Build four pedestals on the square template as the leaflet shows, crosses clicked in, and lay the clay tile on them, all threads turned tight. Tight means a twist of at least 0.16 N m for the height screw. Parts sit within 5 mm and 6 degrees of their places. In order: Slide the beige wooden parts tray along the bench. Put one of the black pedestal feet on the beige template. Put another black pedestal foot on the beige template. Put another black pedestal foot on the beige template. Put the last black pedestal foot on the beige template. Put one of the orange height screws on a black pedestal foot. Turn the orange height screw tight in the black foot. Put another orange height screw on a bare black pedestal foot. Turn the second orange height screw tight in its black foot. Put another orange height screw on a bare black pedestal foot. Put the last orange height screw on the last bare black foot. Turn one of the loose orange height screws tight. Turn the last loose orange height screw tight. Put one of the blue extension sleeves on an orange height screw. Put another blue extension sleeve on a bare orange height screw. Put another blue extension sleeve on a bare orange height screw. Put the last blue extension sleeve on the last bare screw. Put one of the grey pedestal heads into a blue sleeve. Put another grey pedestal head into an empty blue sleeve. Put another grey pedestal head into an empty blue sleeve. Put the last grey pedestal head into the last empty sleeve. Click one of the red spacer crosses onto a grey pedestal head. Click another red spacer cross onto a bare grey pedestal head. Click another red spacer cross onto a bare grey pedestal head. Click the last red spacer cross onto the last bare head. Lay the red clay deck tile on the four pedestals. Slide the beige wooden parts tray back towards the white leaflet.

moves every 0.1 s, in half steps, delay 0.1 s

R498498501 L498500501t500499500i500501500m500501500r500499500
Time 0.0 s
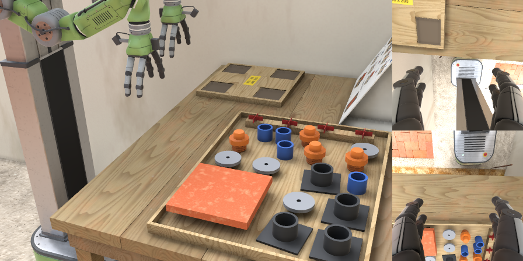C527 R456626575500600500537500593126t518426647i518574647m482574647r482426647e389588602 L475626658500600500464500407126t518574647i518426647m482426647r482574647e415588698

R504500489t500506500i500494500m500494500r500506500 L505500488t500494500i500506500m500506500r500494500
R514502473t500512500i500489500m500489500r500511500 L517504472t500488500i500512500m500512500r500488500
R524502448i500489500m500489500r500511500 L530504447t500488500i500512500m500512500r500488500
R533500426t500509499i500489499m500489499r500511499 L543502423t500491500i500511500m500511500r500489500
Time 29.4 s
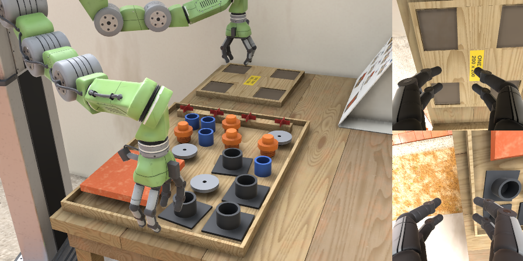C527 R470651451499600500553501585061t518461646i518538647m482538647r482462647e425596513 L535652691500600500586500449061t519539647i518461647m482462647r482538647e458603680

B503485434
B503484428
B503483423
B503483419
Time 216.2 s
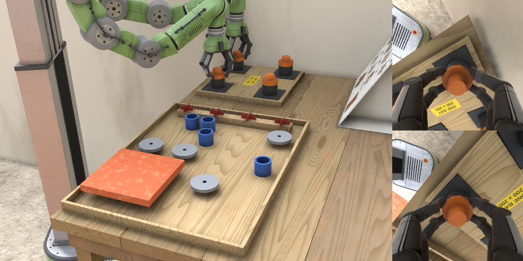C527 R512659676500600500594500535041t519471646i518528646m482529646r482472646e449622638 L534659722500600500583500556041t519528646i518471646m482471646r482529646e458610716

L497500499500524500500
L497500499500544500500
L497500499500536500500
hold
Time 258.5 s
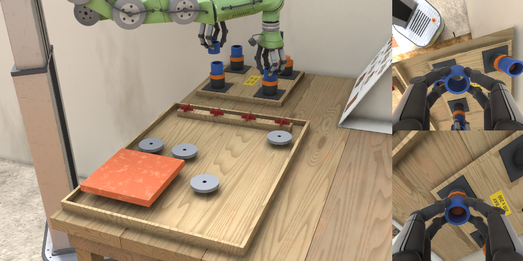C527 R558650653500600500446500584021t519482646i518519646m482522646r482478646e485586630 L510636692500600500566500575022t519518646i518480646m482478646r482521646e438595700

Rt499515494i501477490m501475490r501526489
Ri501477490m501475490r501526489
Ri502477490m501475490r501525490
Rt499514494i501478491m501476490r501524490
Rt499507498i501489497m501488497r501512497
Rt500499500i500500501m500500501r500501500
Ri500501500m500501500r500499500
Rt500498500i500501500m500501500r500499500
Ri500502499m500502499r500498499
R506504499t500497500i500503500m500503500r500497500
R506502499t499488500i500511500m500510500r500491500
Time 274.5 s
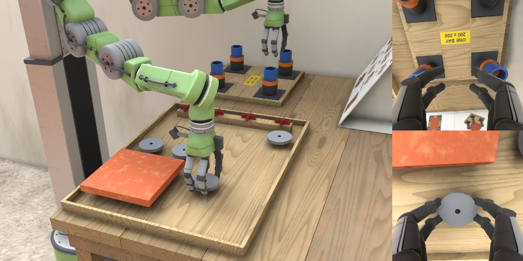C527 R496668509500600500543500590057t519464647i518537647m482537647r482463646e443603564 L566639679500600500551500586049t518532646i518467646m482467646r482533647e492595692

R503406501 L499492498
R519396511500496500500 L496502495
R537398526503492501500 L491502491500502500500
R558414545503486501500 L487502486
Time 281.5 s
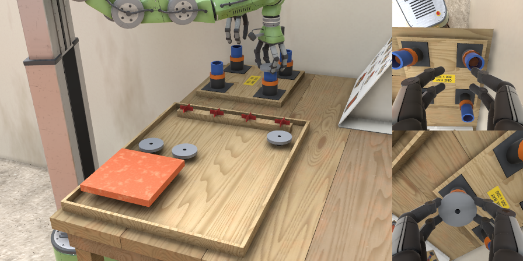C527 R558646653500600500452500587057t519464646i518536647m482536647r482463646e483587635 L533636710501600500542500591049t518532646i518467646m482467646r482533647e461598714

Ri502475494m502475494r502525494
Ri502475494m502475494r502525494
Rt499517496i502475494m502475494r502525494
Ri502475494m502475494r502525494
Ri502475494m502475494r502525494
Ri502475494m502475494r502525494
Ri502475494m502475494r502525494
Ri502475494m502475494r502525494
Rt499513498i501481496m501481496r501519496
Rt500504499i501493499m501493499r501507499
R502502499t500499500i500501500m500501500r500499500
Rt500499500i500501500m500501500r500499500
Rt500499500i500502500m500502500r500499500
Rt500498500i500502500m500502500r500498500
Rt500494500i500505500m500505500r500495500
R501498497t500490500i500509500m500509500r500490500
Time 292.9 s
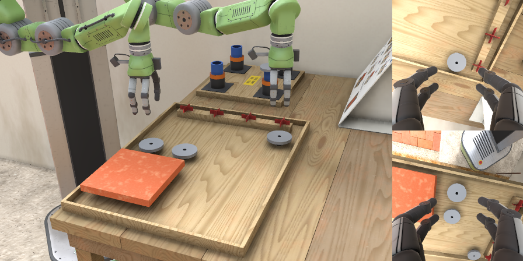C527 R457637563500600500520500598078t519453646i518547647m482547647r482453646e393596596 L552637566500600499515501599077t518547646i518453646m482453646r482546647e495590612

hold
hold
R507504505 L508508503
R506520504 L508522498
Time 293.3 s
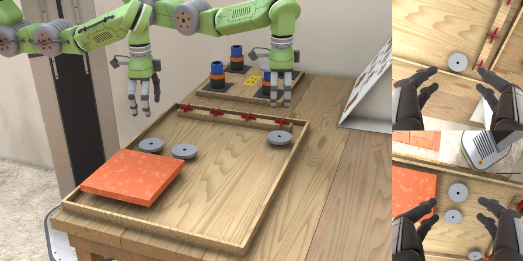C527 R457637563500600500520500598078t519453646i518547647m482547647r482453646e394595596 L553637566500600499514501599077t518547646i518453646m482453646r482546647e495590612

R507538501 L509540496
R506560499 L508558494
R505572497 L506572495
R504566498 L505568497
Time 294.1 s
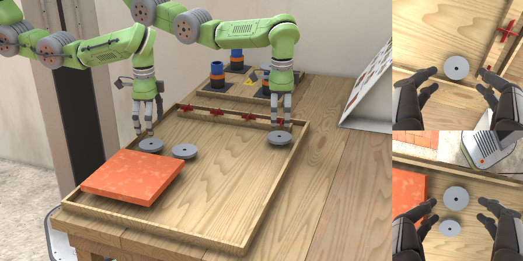C527 R458653564500600500520500598078t519453646i518547647m482547647r482453646e393605597 L553653566500600500514500599077t518547646i518453646m482453646r482546647e495597613

hold
hold
R504504498
hold
L505506497
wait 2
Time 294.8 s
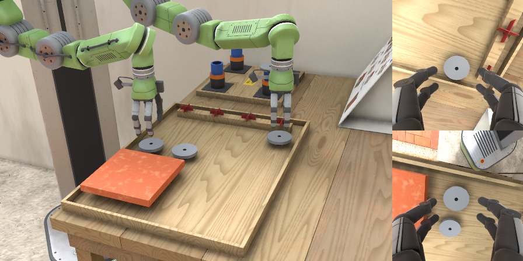C527 R458653564500600500520500598078t519453646i518547647m482547647r482453646e392606597 L553653566500600500514500599077t518547646i518453646m482453646r482546647e495597613

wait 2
R505504497 L509506496
R507506496 L511508495
R510506497 L513508494
hold
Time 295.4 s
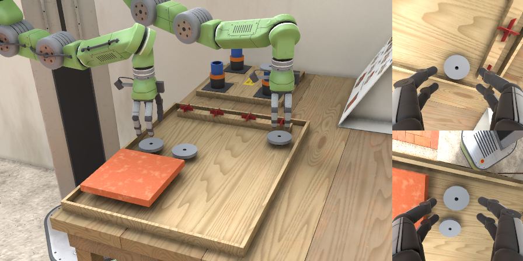C527 R458654563500600500520500598078t519453646i518547647m482547647r482453646e393605597 L554653566500600500514500599077t518547646i518453646m482453646r482546647e495597612

hold
hold
hold
R502530495 L501520493
R501554493 L498534492
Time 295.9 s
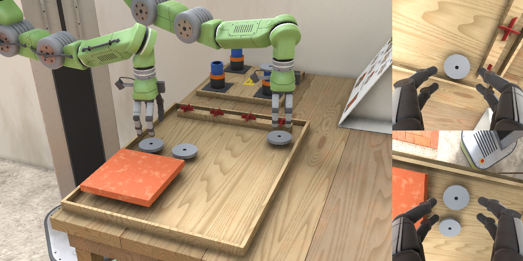C527 R458654563500600500520500598078t519453646i518547647m482547647r482453646e393605597 L554653566500600500514500599077t518547646i518453646m482453646r482546647e495596612

R500564496 L500548491
R503556496 L505550493
R504548498 L506552495
R506538499t500503500i500497500m500497500r500503500 L507548496t500497500i500503500m500503500r500497500
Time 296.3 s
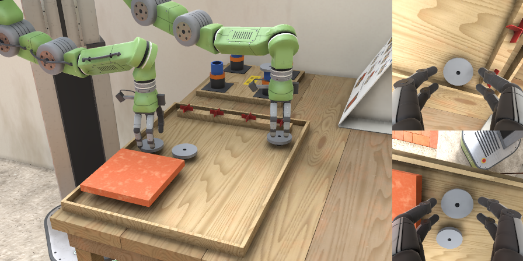C527 R458664563500600500520500598078t519453646i518547647m482547647r482453646e392610597 L553661565500600500514500599077t518547646i518453646m482453646r482546647e495599612

R504522500t500505500i500495500m500495500r500505500 L507540496t500494500i500505500m500505500r500495500
R504510498t500505500r500505500 L508530494i500505500m500505500r500495500
Rt500505500i500495500m500495500r500505500 L506520495t500495500i500505500m500505500r500495500
Rt500505500i500495500m500495500r500505500 Lt500495500i500505500m500505500r500495500
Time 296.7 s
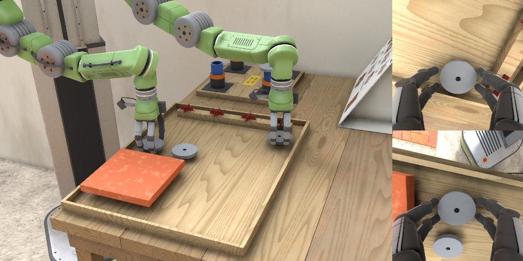C527 R458669563500600500520500598071t519457646i518543647m482543647r482457646e392612597 L553668565500600500514500599069t518542646i518457646m482457646r482543647e495599612

Rt500505500i500495500m500495500r500505500 Lt500495500i500505500m500505500r500495500
Rt500505500i500495500m500495500r500505500 Lt500495500i500505500m500505500r500495500
Rt499500500i500495500m500495500r500505500 Lt500499500i500501500m500501500r500499500
Rt500501500i500499500m500499500r500501500 Lt500494499i500510499m500510499r500490499
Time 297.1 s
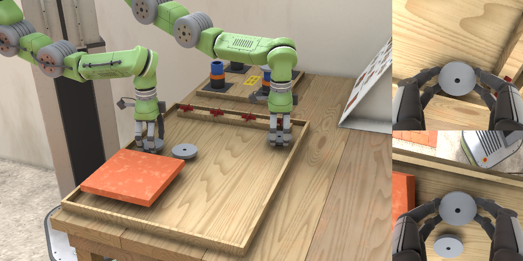C527 R458669563500600500520500598062t519462647i518539647m482538647r482462647e392612597 L553669565500600500514500599061t518537647i518461647m482461646r482539647e495600612

R504500498t500507499i500489499m500490499r500510499 L507504496t500487497i500520496m500520496r500480496
R504482498t500515497i500480496m500480496r500520496 L507484496t500481496i500528494m500527494r500473494
R504458498t500520496i500473494m500473494r500527494 L507460496i500526494
R504428498 L507430496
R502406495500502500500 L504410494500504500500
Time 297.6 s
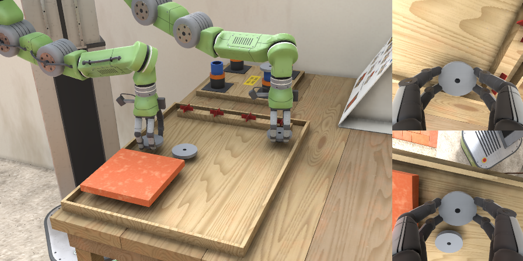C527 R458664563500600500520500598058t519463646i518537647m482536647r482464646e392611597 L553664565500600499514501599057t519536646i518463646m482463646r482537646e495600612

R497396475500506500500i500474494m500475494 L491396478500520500500
R489398450501512502500 L475400459501540502500
R477416420501518502500 L455418435503564501500
R463440398501524502500 L439442421503582501500
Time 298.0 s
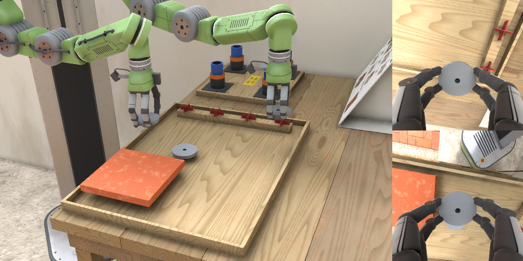C527 R456643558501600500524500597058t519464646i518537647m482536647r482464646e393600594 L550644562500600499528501596056t519536646i518463646m482463646r482537646e494594610

R454472387501526502500 L428472417503592501500
R449492391500524500500 L428492422500590500500
R455502413498520501500 L441504438500576500500
R468502440498516501500 L457504457501556502500
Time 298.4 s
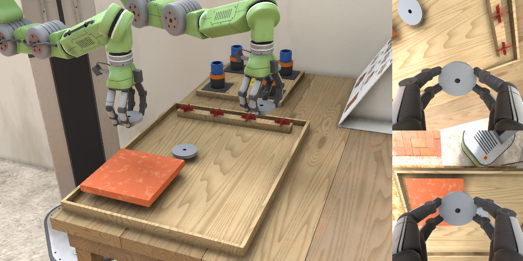C527 R446635537501600501540499592058t519464646i518537647m482536647r482464646e391593583 L535635546501600500578500562056t519536646i518463646m482463646r482537646e487587602

R485504469 L480504477499530503500
R498504487 L497504490
L505506496
hold
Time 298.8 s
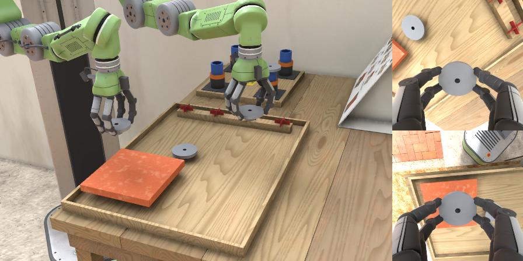C527 R441635529500600500547500588058t519464646i518537647m482536647r482464646e390593579 L529635541500600499592500539056t519536646i518463646m482463646r482537646e484586600

hold
B501501509
Re488492503 Le490496503 B501503526
B501505545
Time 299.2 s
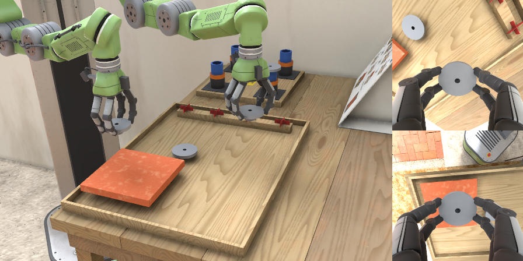C527 R442635529500600500546500589058t519464646i518537647m482536647r482464646e390593579 L529635542500600499592500540056t519536646i518463646m482463646r482537646e484586600

B501507557
B501508563
B502509562
B502508555
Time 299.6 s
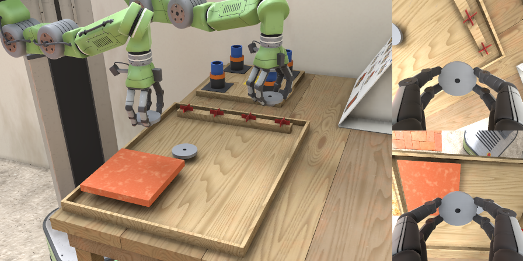C527 R463635540500600500532500595058t519464646i518537647m482536647r482464646e405592582 L548635567500600499584500554056t519536646i518463646m482463646r482537646e495585617

R506506495 B501505543
L509508491 B498502527
B497499515
B498500518
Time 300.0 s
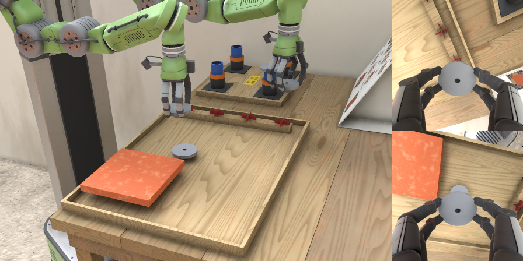C527 R481635551500600500519500598058t519464646i518537647m482536647r482464646e418592586 L561635587500600499577501564056t519536646i518463646m482463646r482537646e502586632

B499502533
L509504509500500500500 B500505550
L511508508 B502507561
L506504508 B503508565
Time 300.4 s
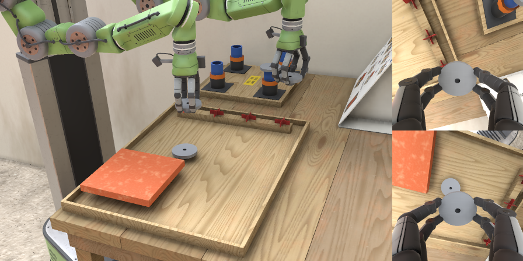C527 R490635560501600500511500599058t519464646i518537647m482536647r482464646e425592590 L567635603500600500571500571056t519536646i518463646m482463646r482537646e505586644

B503507561
B503506551
B503504536
R487496500 L487490500 B502503517
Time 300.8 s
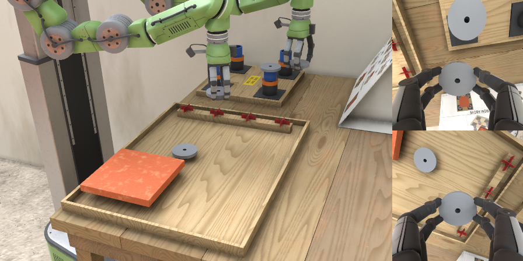C527 R511636581500600500493500600058t519464646i518537647m482536647r482464646e438592599 L579637638499600500557501582056t519536646i518463646m482463646r482537646e507587666

B501502510
B502504519
B503505539
B504506555
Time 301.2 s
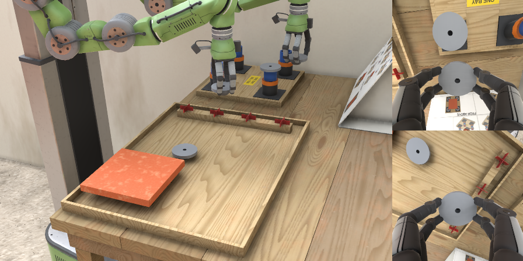C527 R514635587501600500487500599058t519464646i518537647m482536647r482464646e441593602 L579635647500600500552500585056t519536646i518463646m482463646r482537646e506587672

B504507565
B504507566
B503506560
B501504547
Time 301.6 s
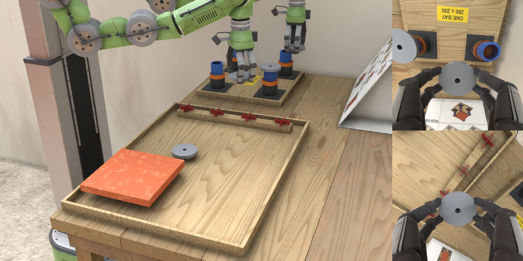C527 R530636612500600500470500596058t519464646i518537647m482536647r482464646e453593611 L584636683500600499537501593056t519536646i518463646m482463646r482537646e506587692

B501503532
L496500487
hold
L507508492
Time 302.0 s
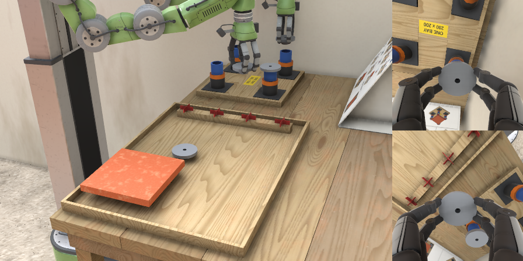C527 R532634626501600499461501592058t519464646i518537647m482536647r482464646e459593617 L579635701501600499528501596056t519536646i518463646m482463646r482537646e503586702

hold
hold
hold
hold
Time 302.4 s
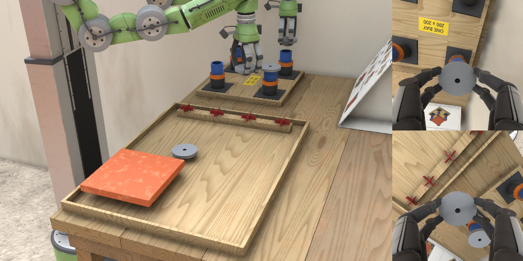C527 R534635625500600500461500592058t519464646i518537647m482536647r482464646e460593616 L581636700500600499528501596056t519536646i518463646m482463646r482537646e504586701

hold
hold
Li501525494m501525494r501475494
Li501525494m501525494r501475494
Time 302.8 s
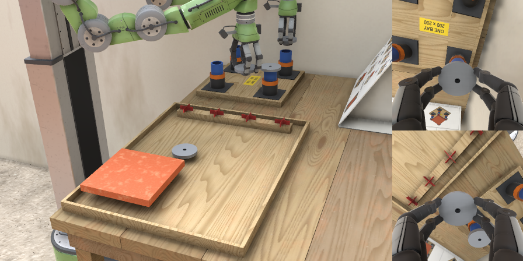C527 R534635625500600500461500592058t519464646i518537647m482536647r482464646e460593616 L580635700500600500528500596056t519536646i518463646m482463646r482537646e504586701

L500506496i501525494m501525494r501475494
L499514494500502500500i501525494m501525494r501475494
L497520495i501525494m501525494r501475494
L498522496i501525494m501525494r501475494
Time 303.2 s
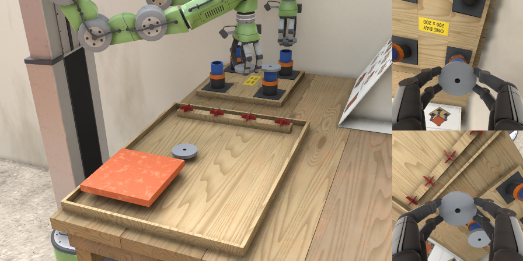C527 R534635625500600500461500592058t519464646i518537647m482536647r482464646e460593616 L580637700500600500528500596056t519536646i518463646m482463646r482537646e504587701

L501518497i501525494m501525494r501475494
L499510498i501525494m501525494r501475494
Li501525494m501525494r501475494
Li501525494m501525494r501475494
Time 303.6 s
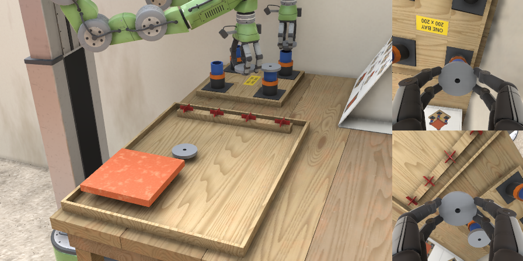C527 R534635625500600500461500592058t519464646i518537647m482536647r482464646e460593616 L580640700500600499529501596056t519536646i518463646m482463646r482537646e504589701

Li502525494m501525494r501475494
Li502525494m502525494r502475494
Li502525494m502525494r502475494
Li502525494m502525494r502475494
Li502525494m502525494r502475494
Li502525494m502525494r502475494
Li502525494m502525494r502475494
Li502525494m502525494r502475494
Li502525494m502525494r502475494
L496500495i502525494m502525494r502475494
L493498495i502525494m502525494r502475494
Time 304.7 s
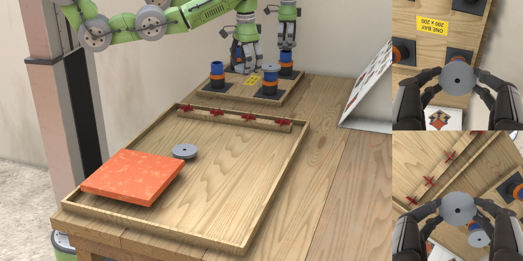C527 R534635625500600500461500592058t519464646i518537647m482536647r482464646e460593616 L580640700500600499529501596056t519536646i518463646m482463646r482537646e504589701

Li502525494m502525494r502475494
Li502525494m502525494r502475494
Li502525494m502525494r502475494
Li502525494m502525494r502475494
Li502525494m502525494r502475494
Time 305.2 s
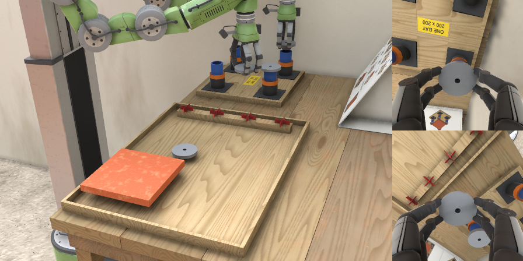C527 R534635625500600500461500592058t519464646i518537647m482536647r482464646e460593616 L579639699500600499529500596056t519536646i518463646m482463646r482537646e503589701

L500506500i502525494m502525494r502475494
L501510502i502525494m502525494r502475494
L501510502i502525494m502525494r502475494
L501508502i502525494m502525494r502475494
Ri501474494m501475494r501525494 L500512500i502525494m502525494r502475494
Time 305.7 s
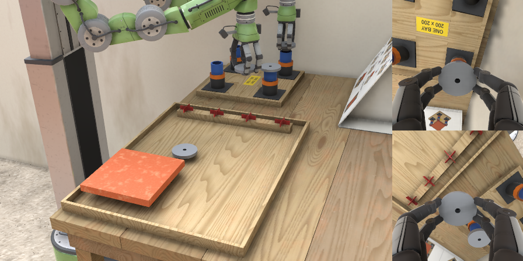C527 R534635625500600500461500592058t519464646i518537647m482536647r482464646e460593616 L579641700500600499529501596056t519536646i518463646m482463646r482537646e503590701

Ri501474494m501475494r501525494 L499516498i502525494m502525494r502475494
Ri501474494m501475494r501525494 L499518498i502525494m502525494r502475494
Ri501474494m501475494r501525494 L499518498i502525495m502525495r502475494
Ri501474494m501475494r501525494 L499516498i502525495m502525495r502475494
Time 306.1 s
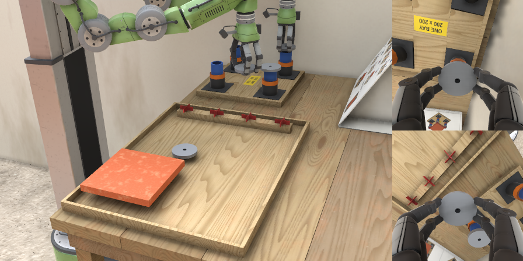C527 R534635625500600500461500592058t519464646i518537647m482536647r482464646e460593616 L579643700500600499529501596056t519536646i518463646m482463646r482537646e503591701

Ri501474494m501475494r501525494 L499514498t499483496i502525494m502525494r502475494
Ri501474494m501475494r501525494 Li502525494m502525494r502475494
Ri501474494m501475494r501525494 Li502525494m502525494r502475494
Ri501474494m501475494r501525494 Li502525494m502525494r502475494
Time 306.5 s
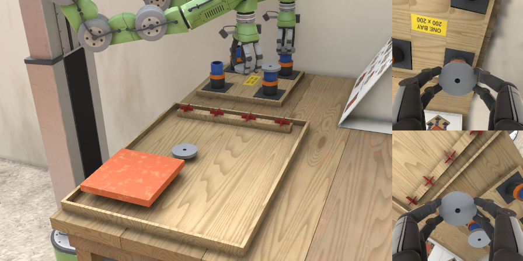C527 R534635625500600500461500592058t519464646i518537647m482536647r482464646e460593616 L579646700500600499529501596056t519536646i518463646m482463646r482537646e503593701

Ri501474494m501475494r501525494 Li502525494m502525494r502475494
Ri501474494m501475494r501525494 Li502525494m502525494r502475494
Ri501474494m501475494r501525494 Li502525494m502525494r502475494
Ri501474494m501475494r501525494 Li502525494m502525494r502475494
Ri501474494m501475494r501525494 Li502525494m502525494r502475494
Ri501474494m501475494r501525494 Li502525494m502525494r502475494
Ri501474494m501475494r501525494 Li502525494m502525494r502475494
Ri501474494m501475494r501525494 Lt499485497i502521495m502521495r502478495
Ri501474494m501475494r501525494 Lt500494499i501509499m501509499r501491499
Ri501474494m501475494r501525494 Lt500501500i500499500m500499500r500501500
Ri501474494m501475494r501525494 Lt500501500
Rt499517497i501474494m501475494r501525494 Lt500502500i500499500m500499500r500501500
Ri501474494m501475494r501525494 L501502497t500502500i500498500m500498500r500502500
Ri501474494m501475494r501525494 L501500497t500505500i500496500m500496500r500504500
Ri501474494m501475494r501525494 L499498498t500509500i500490500m500490500r500509500
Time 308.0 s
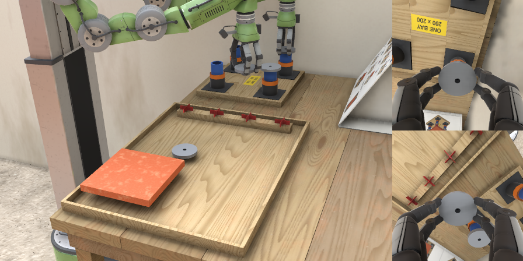C527 R534635625500600500461500592058t519464646i518537647m482536647r482464646e460593616 L579646700500600499529501596062t519539646i518461646m482461646r482539646e503593701

Ri501474494m501475494r501525494 L499496498i500493500m500493500r500507500
Ri501474494m501475494r501525494 L499482498t500505500
R500502496i501474494m501475494r501525494 L500466496t500501500
R502502481500504500500i501474494m501475494r501525494 L500456478500504500500
